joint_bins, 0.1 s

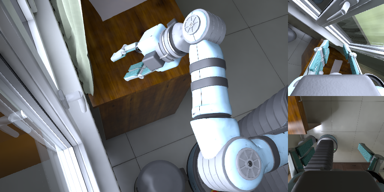R joints 69 0 46 0 -115 0, 553 -212 1126, 0 0 -100, 0 -100 0, 120. L joints 14 107 111 -106 89 -33, 348 558 1304, 31 53 -79, 68 46 57, 42. Torso joints 489. Camera 53 684 1943, 30 -20 -93, -39 -92 7

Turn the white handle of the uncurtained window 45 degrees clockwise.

128 128 128 128 128 128 255 121 124 126 120 128 116 89 128
